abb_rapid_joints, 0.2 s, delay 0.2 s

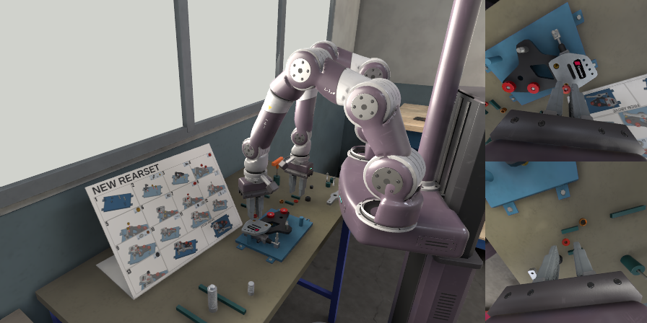R joints 6 9 51 117 1 3 108, 287 -214 51, 0 0 -100, 91 -42 0, 30. L joints -24 26 31 98 0 26 -31, 399 36 85, 0 0 -100, 82 57 0, 17. Torso joints 733. Base. Camera 228 864 623, 23 -89 -39, -97 -25 0
T_ROB_R: MoveAbsJ [6.1,8.7,51.1,117.4,0.9,2.8,107.8], vmax, fine, tool0;
T_ROB_R: g_MoveTo 29.9;
T_ROB_L: MoveAbsJ [-24.3,26.1,30.5,97.6,0.0,25.8,-31.0], vmax, fine, tool0;
T_ROB_L: g_MoveTo 16.6;
Set_torso [733.4];
Set_base [0.0,0.0,0.0];

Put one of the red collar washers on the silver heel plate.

T_ROB_R: MoveAbsJ [6.1,8.7,51.1,117.3,1.1,2.8,107.6], vmax, fine, tool0;
T_ROB_L: MoveAbsJ [-24.4,26.4,30.6,97.4,0.3,25.5,-31.2], vmax, fine, tool0;
T_ROB_L: g_MoveTo 0.0;
